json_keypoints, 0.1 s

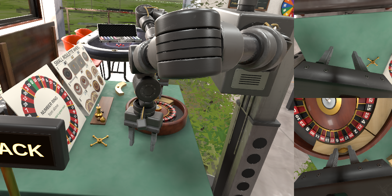R 349 -146 68, 0 0 -100, 100 3 0, 31. L 398 321 118, 0 0 -100, 96 -26 0, 60. Base. Camera 387 861 557, 1 -89 -45, -100 -4 6
{"right": {"points": [348.8, -146.0, 187.7, 323.6, -146.9, 67.7, 374.3, -145.4, 67.7]}, "left": {"points": [397.5, 321.5, 237.5, 436.3, 310.7, 117.7, 359.3, 331.6, 117.4]}, "base": [0.0, 0.0, 0.000]}

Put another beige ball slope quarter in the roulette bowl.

{"right": {"points": [349.0, -145.9, 187.9, 317.2, -147.1, 67.9, 380.9, -145.1, 67.9]}, "left": {"points": [397.6, 321.5, 237.5, 436.4, 310.7, 117.6, 359.3, 331.7, 117.4]}}
